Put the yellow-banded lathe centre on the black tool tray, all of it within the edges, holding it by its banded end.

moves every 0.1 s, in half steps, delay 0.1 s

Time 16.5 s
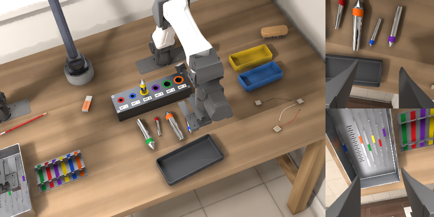C553 R367761387499600503593500536075 L505764440499600501593501536075

hold
L493494507494500498500
L478482517483498493500
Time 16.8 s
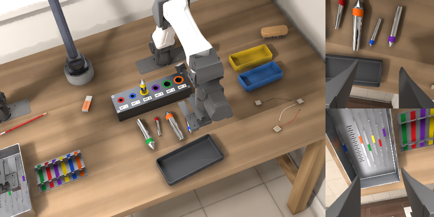C553 R367761387499600503593500536075 L505764440499600501593501536075

L464472526474498489500
L451466531466498486496
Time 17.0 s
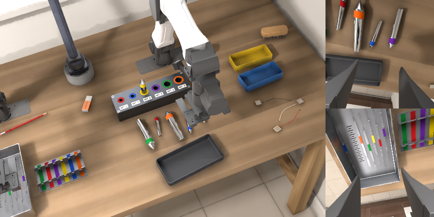C553 R367761387499600503593500536075 L503762442502600494593500536075

L445468537463498484500
L442474545463496484500
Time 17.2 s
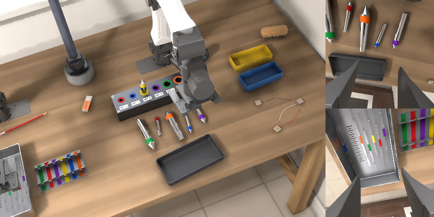C553 R367761387499600503593500536075 L497758445507598482593500537071

L442482545463496484500
L442486545463498484496
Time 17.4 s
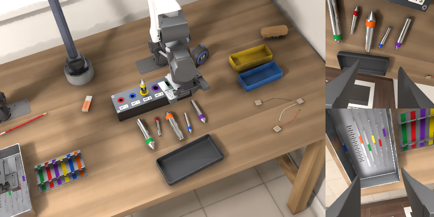C553 R367761387499600503593500536075 L491755449513594470593500538071

L443490543463498484500
L443494543463496484497
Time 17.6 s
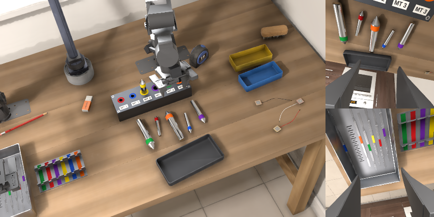C553 R367761387499600503593500536075 L487754452517590461593499538067

L446500542463496484500
L449502538462498485500
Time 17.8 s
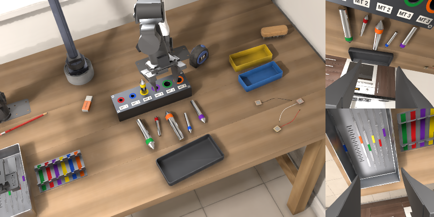C553 R367761387499600503593500536075 L479753458523582447592499539064

L451506534461498482500
L454508534463498484496
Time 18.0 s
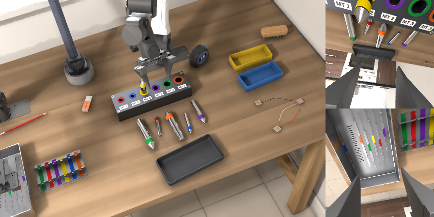C553 R367761387499600503593500536075 L474753462528573438592499540064

L458512529462498485500
L464514524463498486500
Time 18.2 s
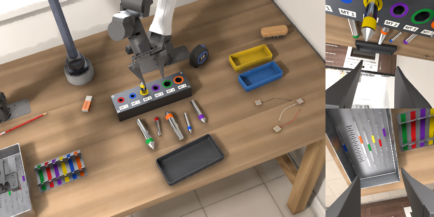C553 R367761387499600503593500536075 L469755465533563430591499541060

L473512518468498487500
L482508512472500488500
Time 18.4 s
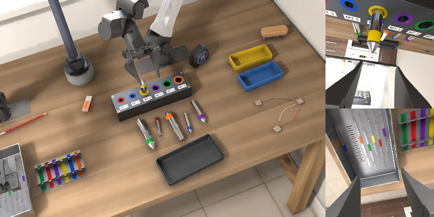C553 R367761387499600503593500536075 L465756468536553423591499542060

L488504506481502492500
L496502502491502496497
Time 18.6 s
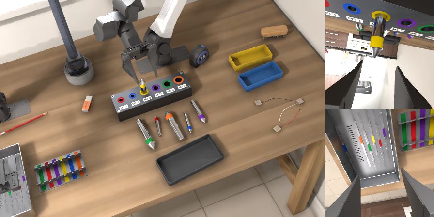C553 R367761387499600503593500536075 L464757469538545419590500543060

hold
hold
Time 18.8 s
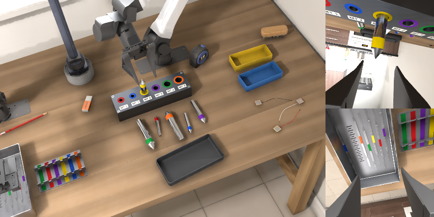C553 R367761387499600503593500536075 L464757469538543418590500543057

hold
hold
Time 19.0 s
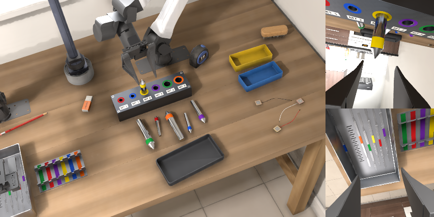C553 R367761387499600503593500536075 L464757469539543418590501543057

hold
L494502498
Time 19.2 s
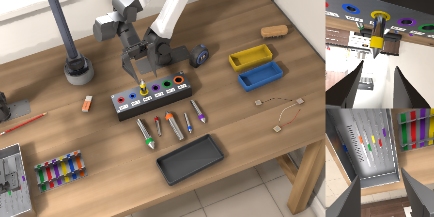C553 R367761387499600503593500536075 L464757469539543418590500543057

L483514507497502500500
L476526517496500502500
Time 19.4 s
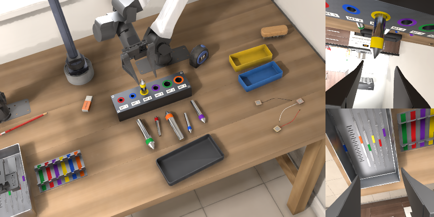C553 R367761387499600503593500536075 L463758470538543418591500542057

L480532518494500501500
L489530512496500499500
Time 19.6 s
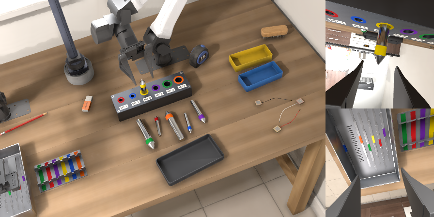C553 R367761387499600503593500536075 L460761472537543418591502542057

L497520505497502498500
L500506500
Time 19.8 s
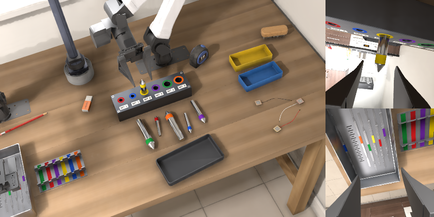C553 R367761387499600503593500536075 L459764473537543417591503542057

hold
hold
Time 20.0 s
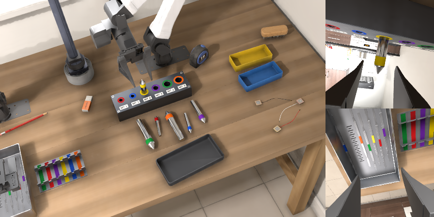C553 R367761387499600503593500536075 L459764473537542417591503542057

L498510499
L497518498
L497516498
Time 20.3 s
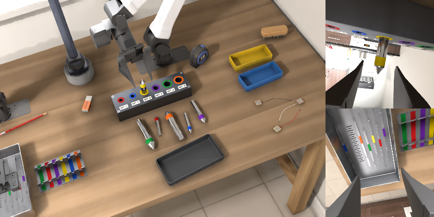C553 R367761387499600503593500536075 L459765473537542417591502542057

L497510498
L500504497
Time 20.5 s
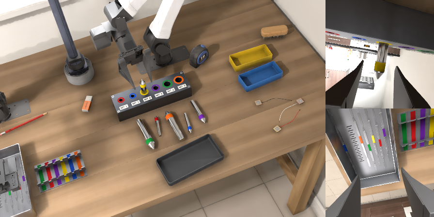C553 R367761387499600503593500536075 L459767473537542417591502542057

hold
hold
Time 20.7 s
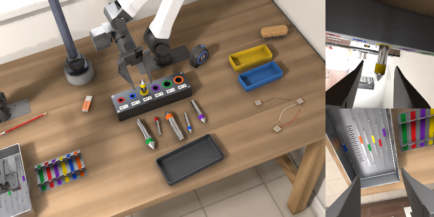C553 R367761387499600503593500536075 L459767473537542417591502542057

L498500499498500499460
L501500498498500499460
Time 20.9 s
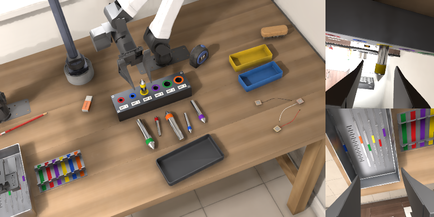C553 R367761387499600503593500536075 L459767473537542417591502542057

L501500498498500499460
L498498499499500502467
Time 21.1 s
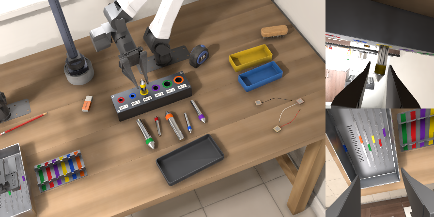C553 R367761387499600503593500536075 L459768473537542417591502542022

L498498499499500502500
hold
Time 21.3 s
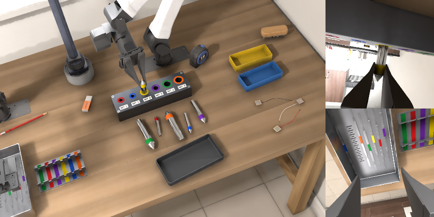C553 R367761387499600503593500536075 L459768473537542417591502542017

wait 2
L496480488488502499500
L498464479481502499500
L497454476477502498500
L494444474475504497500
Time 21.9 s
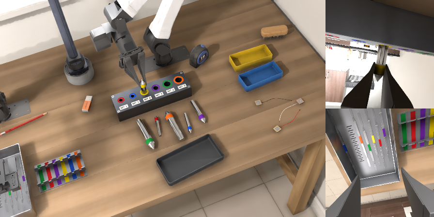C553 R367761387499600503593500536075 L459767473538541417590501543017

L493434478480504501500
L492428484484504501500
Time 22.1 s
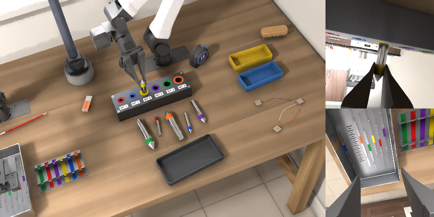C553 R367761387499600503593500536075 L460766472539541417590501543017

L495422487489500502500
L498424489492500501500
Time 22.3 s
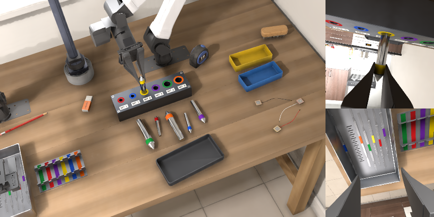C553 R367761387499600503593500536075 L459761473537541417591502541017

L499444492
L502468494
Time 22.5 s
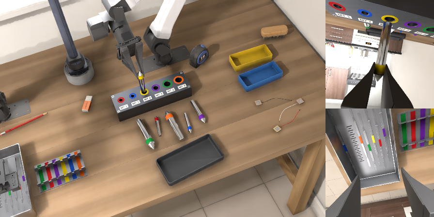C553 R367761387499600503593500536075 L459755472537541417591502541017

hold
hold
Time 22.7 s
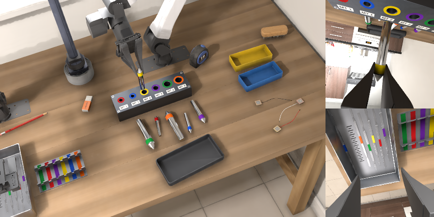C553 R367761387499600503593500536075 L459753472537541416591502541017

L503480485495494507500
L507478480498486516500
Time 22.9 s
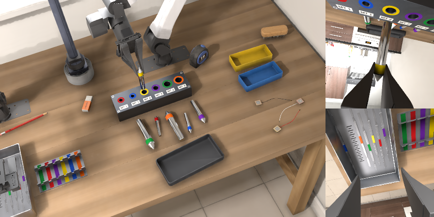C553 R367761387499600503593500536075 L459753472537541417591502541017

L513480475502480526500
L517484473505478531500
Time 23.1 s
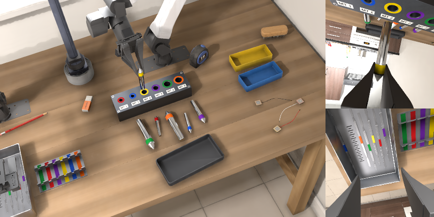C553 R367761387499600503593500536075 L460752471538544419589506545017

L522484469507476532500
L523484465507476532500
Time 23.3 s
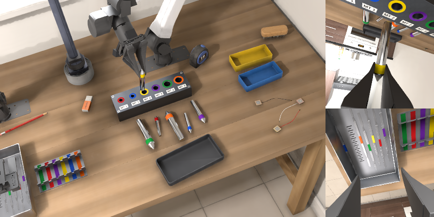C553 R367761387499600503593500536075 L461751469540550423585513552017

L526486460506474533500
L528488456506474533500
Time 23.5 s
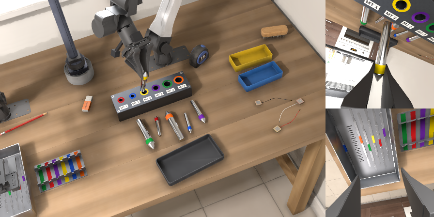C553 R367761387499600503593500536075 L464750466540557428579518559017

L529490455506474533500
L531492453506474533500
